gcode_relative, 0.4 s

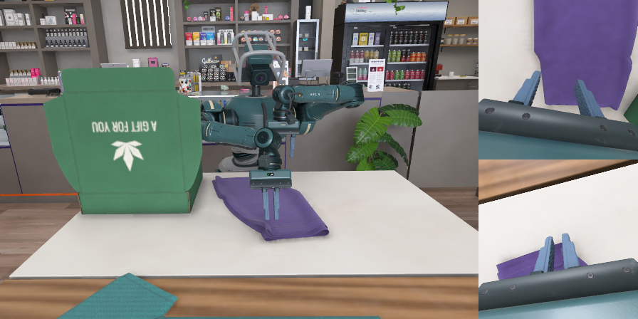R 685 -167 79, 48 -12 -87, -25 -97 -1, 14. L 391 -20 154, 5 -3 -100, -29 -96 1, 57. Base. Camera 1387 -432 472, -92 24 -30, 25 97 -2

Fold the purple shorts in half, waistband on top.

T1 G91 G1 X-3.0 Y0.4 Z-1.0 A0.8 B-0.1 C1.6 S30.3
T2 G91 G1 X68.0 Y31.5 Z-12.6 A-2.9 B-5.8 C-1.7 S56.7
